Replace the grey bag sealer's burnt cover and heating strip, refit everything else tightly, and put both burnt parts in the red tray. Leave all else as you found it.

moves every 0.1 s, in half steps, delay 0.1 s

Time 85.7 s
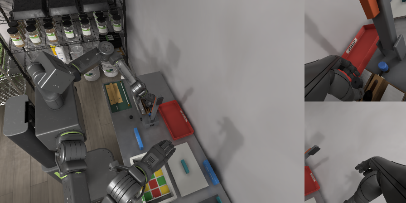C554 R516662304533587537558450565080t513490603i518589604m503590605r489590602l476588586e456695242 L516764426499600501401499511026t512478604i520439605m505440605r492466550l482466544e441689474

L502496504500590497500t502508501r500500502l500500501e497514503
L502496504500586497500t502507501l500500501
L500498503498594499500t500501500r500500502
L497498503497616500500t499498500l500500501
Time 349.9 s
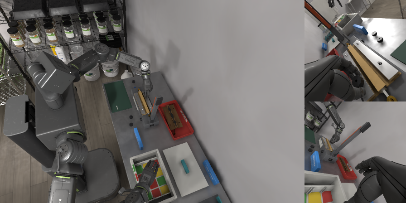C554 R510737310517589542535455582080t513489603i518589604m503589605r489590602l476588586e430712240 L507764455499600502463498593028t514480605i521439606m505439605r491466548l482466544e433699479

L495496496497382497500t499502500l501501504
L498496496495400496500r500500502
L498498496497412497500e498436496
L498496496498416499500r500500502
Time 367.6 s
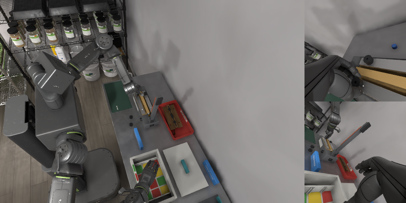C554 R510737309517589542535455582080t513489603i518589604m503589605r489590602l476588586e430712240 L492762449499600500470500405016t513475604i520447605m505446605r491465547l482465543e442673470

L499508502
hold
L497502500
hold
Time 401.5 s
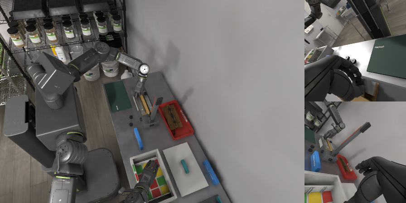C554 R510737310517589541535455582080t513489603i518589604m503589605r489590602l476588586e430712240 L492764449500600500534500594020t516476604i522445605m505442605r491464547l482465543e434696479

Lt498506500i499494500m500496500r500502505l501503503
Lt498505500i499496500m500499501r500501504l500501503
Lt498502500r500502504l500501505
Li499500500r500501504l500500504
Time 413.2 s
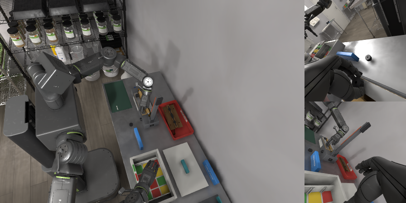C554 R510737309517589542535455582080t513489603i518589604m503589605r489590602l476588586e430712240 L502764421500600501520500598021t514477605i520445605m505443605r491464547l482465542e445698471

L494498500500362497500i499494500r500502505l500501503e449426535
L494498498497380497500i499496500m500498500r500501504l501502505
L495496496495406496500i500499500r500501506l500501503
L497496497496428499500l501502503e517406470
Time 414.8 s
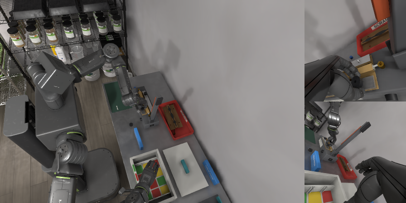C554 R510738309517589542535455582080t513489603i518589604m503589605r489590602l476588586e430712240 L502764420500600499430500428022t513477605i520444605m505440605r492466555l482468550e452684462

Lt500496498i499503499m500503499
Lt501491497i499505498m500505498r500500498l500499499
Lt501486496i498508498m500507498l501500498
Lt501484495i498509498m500506498r500500497l501500498
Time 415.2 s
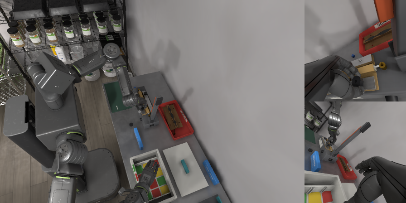C554 R510737309517589541535455582080t513489603i518589604m503589605r489590602l476588586e430712240 L502764420500600500432500427019t513475604i520445605m505442604r492466555l482467549e453682461

Lt501486496l501500498
Lt501486495r500500498l500500498
Lt501484494i499510497m499506498r500500498l500500498
Lt501481493i499511497m499507498r500500498l500500498
L497498503500522500500t501479492i498512496m499508497r500500498e492482506
L497498503500568500500r500500498l500499498e469472531
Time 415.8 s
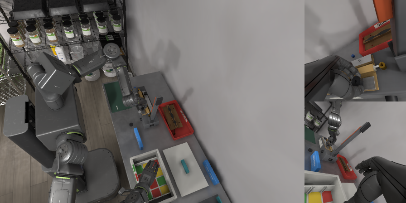C554 R510737309517589542535455582080t513489603i518589604m503589605r489590602l476588586e430712240 L502764420500600500432500427016t513473604i521446606m505444604r492466550l482467545e453682461

L496498505500614500500r500499498e435490568
L495498503500642500500e408520593
L495498506498652499500e402536590
L493500505498652499500e422520565
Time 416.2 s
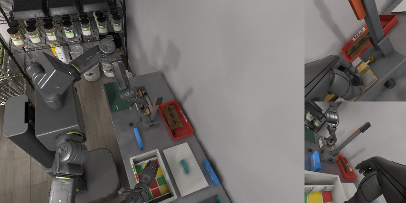C554 R510737309517589542535455582080t513489603i518589604m503589605r489590602l476588586e430712240 L501764420498600500402498480016t513473604i520446605m504444604r492465548l482466544e445681469

L495500503498640499500r500499499l500499499e463476521
L496498502497612497500
L500498503497584497500t501482493m501509497e519440471
L503498503498566496500
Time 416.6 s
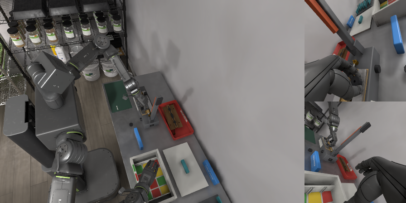C554 R510737310517589541535455582080t513489603i518589604m503589605r489590602l476588586e430712240 L501764421498600501415498553016t512472604i520445605m504443604r492465548l482465543e436679476

L503498503500560497500e486560522
L502498501500570497500e475608536
L500498503500596500500t501479492m500507498r499499499
L500498503499626502500
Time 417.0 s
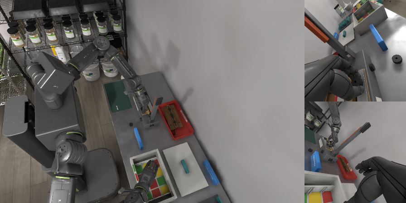C554 R510737310517589542535455582080t513489603i518589604m503589605r489590602l476588586e430712240 L501764421500600502441499581016t513474604i520446605m505444604r492465547l482465543e436683477

L499498502497646500500
L500498500494638500500t500486496i499507498m500505499e572548443
L498498499494594500500t500497499i500502499m500501499
Lt500501500i500499500m500499500
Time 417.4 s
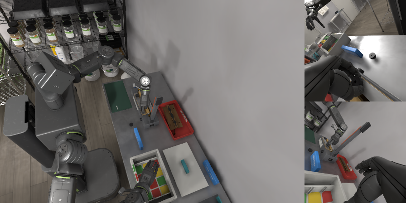C554 R510737310517589541535455582080t513489603i518589604m503589605r489590602l476588586e430712240 L502764421500600500514500599017t513474604i520446605m506444605r491464547l482465543e442698473

Lt500501500i500498500m500498500
L497498500503488500500t499501500i500498500m500497500
L499500502503442500500t499501500i500497500m500497500e470484527
L499500502503398500500t499505499i500495500m500496500r501501502l500500501
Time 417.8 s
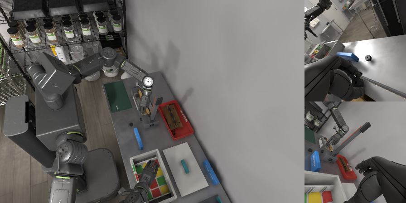C554 R510737309517589542535455582080t513489603i518589604m503589605r489590602l476588586e430713240 L502764421500600500522500598022t513477605i520444605m506441604r491464547l482465543e445699470

Re503496500 L496498502500368500500t499506499l500501504e435450549
L494498500498364499500t500505500m500499501r500502506
L494496500497382497500t500502501r500500504e477406509
L496496499497408497500r500501502l501502503
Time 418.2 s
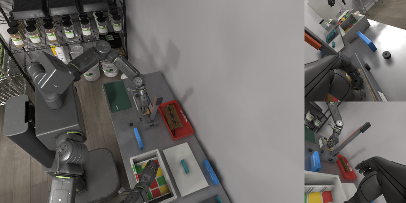C554 R510737310517589542535455582080t513489603i518589604m503589605r489590602l476588586e430712240 L502764421499600502452498588031t513483604i520439605m506438605r492466551l482466546e436691477

L495496496497426497500r500500502l501501503e512414476
L494498495497434500500e502476494
L494500495499422502500e481554523
L497500500500394500500r500500502l500500501e477600530
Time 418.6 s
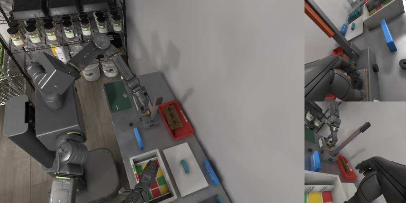C554 R510737309517589542535455582080t513489603i518589604m503589605r489590602l476588586e430712240 L501764420499600501419499559031t513483605i520439605m506439605r492466554l482467549e437678475

L502496507500366497500
L505494507501348496500e539566478
L506494502501344496500e578522443
L504496501503344497500e609466406
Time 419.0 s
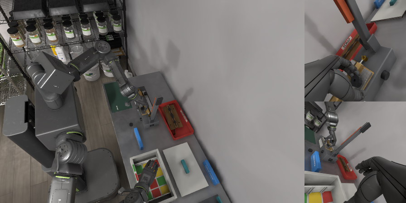C554 R510737309517589541535455582080t513489603i518589604m503589605r489590602l476588586e430712240 L501764421498600500401498489031t513483605i520439605m506440605r492466555l482468550e436692477

L501498498503368497500t500494499i500505500m499500500e606426393
L499498502504416498500i500509500e574428416
L497496503t500494500i500504501
Lt500496500i500505500
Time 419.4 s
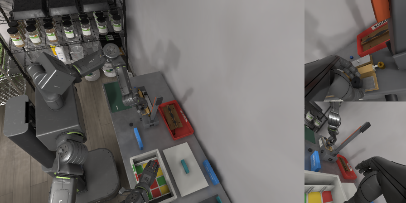C554 R511737309517589542535455582080t513489603i518589604m503589605r489590602l476588586e430712240 L502764420500600499430499428023t513478604i520445605m505439605r492466555l482468550e452685463

L495498503500498500500t500497500i500500499
Lt500500499i499502499
Lt500493498i499507498m500504499
Lt501485495i498511497m500508497r500500497l500500498
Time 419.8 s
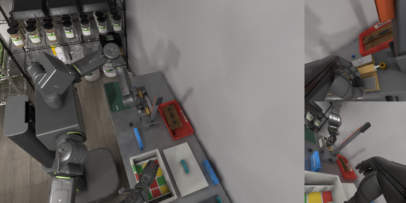C554 R510737309517589541535455582080t513489603i518589604m503589605r489590602l476588586e430712240 L502764420500600500432500427022t513476604i520445605m505440605r492466555l482468550e453683461

Lt502479493i498514496m500510497l501500498
hold
Lr500500498l501499498
Lt501481493i497514496r500500498
L497500503500502500500r500500498l500500498e502490494
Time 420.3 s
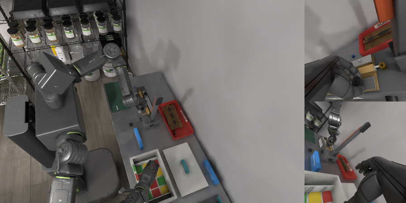C554 R510737309517589542535455582080t513489603i518589604m503589605r489590602l476588586e430712240 L502764420500600500432500427016t513474604i521446606m505444604r492466552l483467547e453683461

L497500503500540500500r500500498l500500498e485474511
L496500502500588500500
L495500503499628502500i498513495r500500498l500500498e423504579
L495500503499648502500e403532596
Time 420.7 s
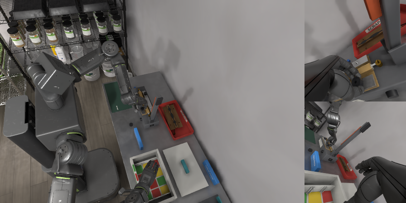C554 R510737309517589542535455582080t513489603i518589604m503589605r489590602l476588586e430712240 L502764420499600500414500448016t513474604i520447606m505444604r492466550l482467545e451680463

L493500505500652500500e408540584
L495502503498652499500r500499499l500499499e439504548
L496500502497630497500
L496500502495600496500e511432475
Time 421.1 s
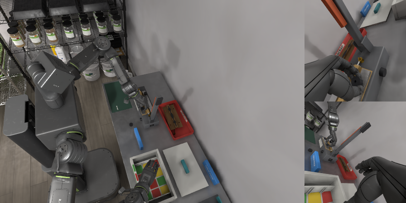C554 R510737310517589541535455582080t513489603i518589604m503589605r489590602l476588586e430711240 L501764420497600501405497532016t512473604i521446606m505443604r492465548l482466543e437683476

L502498504498574496500e515460479
L503498503498562496500t505482493m500508497r499499499l500499500
L502498501500560497500e478580532
L500500503498578499500
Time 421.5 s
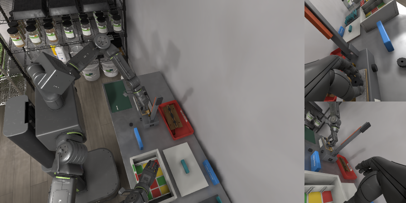C554 R510737309517589542535455582080t513489603i518589604m503589605r489590602l476588586e430712240 L501764421499600501429499570016t513474604i521447605m505445604r492464547l482465543e437677474

L499500504500608500500
L499500504499634502500
L499500502497650500500m500506498e567566449
L500498500494622500500t500491497i499506498m500503499
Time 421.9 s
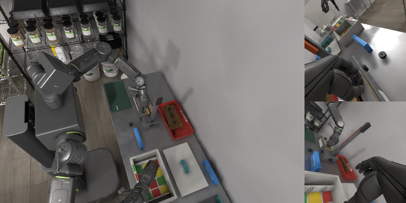C554 R510737309517589541535455582080t513489603i518589604m503589605r489590602l476588586e430712240 L502764421500600502483498599016t514474604i521447605m505444604r491464547l482465543e437694477

L498498499497574500500t500501500i500499500m500501500
Lm500499500
Lt500501500i500498500m500498500
L497500500500470500500t500501500i500498500m500497500e487488512
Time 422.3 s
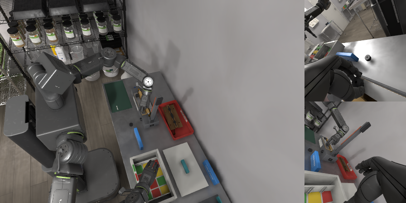C554 R510737309517589541535455582080t513489603i518589604m503589605r489590602l476588586e430712240 L502764421500600500526500597020t514476604i521445606m505444604r491464547l482465543e445699470

L499500502500422500500t500502500i500497500m500496500
L497500503500382500500t499505500i500494500m500496501r500501503l500501503
L496498502501364498500t499505500i499495500e438438545
L494496500498370499500i499497500m500500501r500502504l501502503
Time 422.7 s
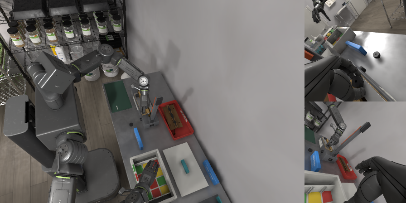C554 R510737309517589542535455582080t513489603i518589604m503589605r489590602l476588586e430712240 L502764421499600502483498598028t514480604i521440606m505439604r491465549l482466545e440696474

L495494496497392497500m500500501r500501504l501502503
L495496496497416497500r500501504e511406478
L495498496497430500500r500500504e510438482
L494498495497432500500r500500502l500500501e493504505
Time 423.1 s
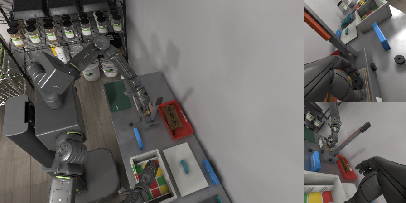C554 R510737309517589542535455582080t513489603i518589604m503589605r489590602l476588586e430712240 L502764421500600502429499570031t513483604i520439606m505439606r491466554l482468548e436681476

L494500498499412502500e477576527
L499498502500382497500l500500501
L504496508501358496500
L506494505501346493500l500499501e553558466
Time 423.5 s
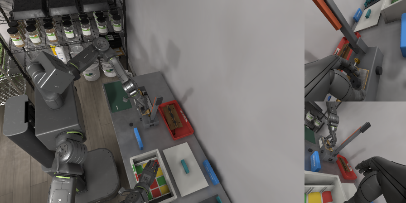C554 R510737310517589541535455582080t513489603i518589604m503589605r489590602l476588586e430711240 L500764420497600500403497524031t513483604i520439606m505439606r491466555l482468549e434687478

L504496501501344496500e589502429
L503496500501348498500t499499501i500502500m499500500e614438397
L499498502501386498500t499494501i500505500e595418400
L499496504504434498500t500489500i500505500m500501500e559432427
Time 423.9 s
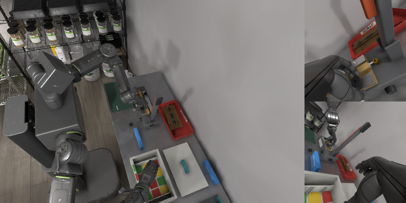C554 R510737310517589541535455582080t513489603i518589604m503589605r489590602l476588586e430711240 L502764420499600498420498441029t513482605i520441605m505440605r491466555l482467550e446691470

Lt500494500i500505500
Lt500494500i500505500
Lt500494498i499503499m500503499
Lt501487496i499506498m500507498r500500498l501500498
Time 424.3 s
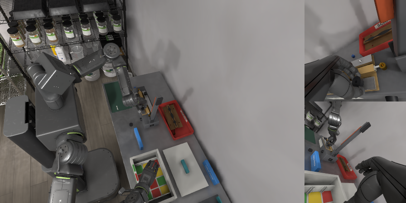C554 R510737309517589541535455582080t513489603i518589604m503589605r489590602l476588586e430712240 L502764420500600500432500427021t513476605i520445606m505441605r491466555l482467550e453682461

Lt501480492i498510497m500510497
Lt501479491i498511496m500508497r500500497
Lt501478492i498513496m500509497l501500498
Lr500500498
L497498503r500500498l500500498
